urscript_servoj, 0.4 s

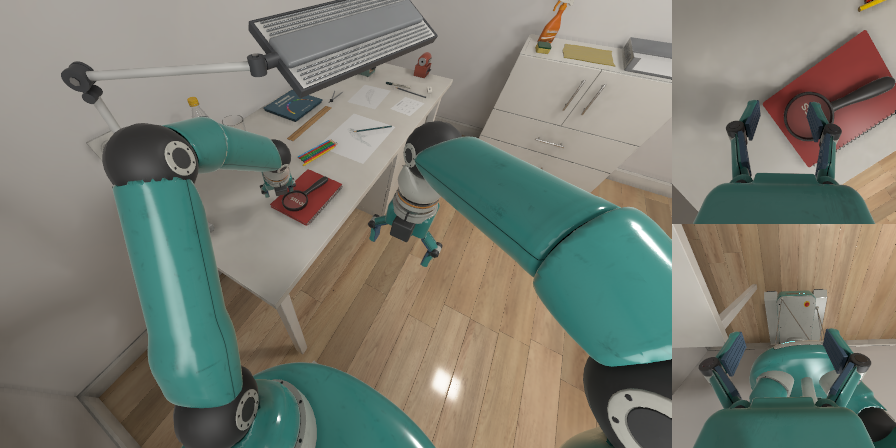R joints -43 39 79 -15 76 49, 431 85 201, 0 0 -100, 0 -100 0, 96. L joints 23 25 99 -61 35 72, 522 498 73, 28 38 -88, 79 -61 -1, 61. Torso joints 411. Camera 125 40 641, 52 33 -79, 53 -85 0
servoj([-0.7552, 0.6887, 1.3732, -0.2591, 1.3332, 0.8489]) # right
rq_move(0) # right
servoj([0.4026, 0.4411, 1.7329, -1.0649, 0.6050, 1.2567]) # left
rq_move(92) # left
set_torso([0.411])

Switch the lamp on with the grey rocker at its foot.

servoj([0.4673, 0.4503, 1.6617, -1.0189, 0.7517, 1.3850]) # left
rq_move(150) # left
